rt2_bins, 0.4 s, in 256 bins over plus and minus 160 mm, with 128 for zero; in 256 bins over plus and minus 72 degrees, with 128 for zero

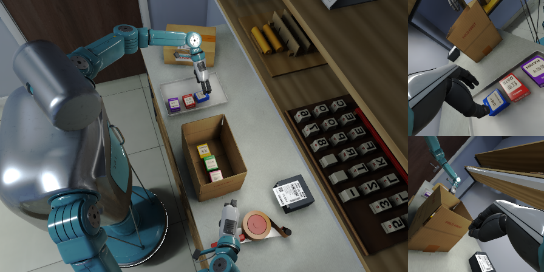R 462 -235 231, 24 52 -82, 35 74 57, 0, tips 15 41 124, 21 51 126, 5 49 125. L 514 382 101, 7 1 -100, -24 97 -1, 57, tips 15 -11 124, 21 -82 126, 4 -82 125. Base. Camera 292 -455 1161, 14 47 -87, 98 -22 4

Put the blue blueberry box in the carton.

0 128 128 128 128 128 128 255 128 128 128 128 128 128 128 128 128 128 129 109 128 127 128 105 128 128 128 128 128 128 128 128 128 128 128 128
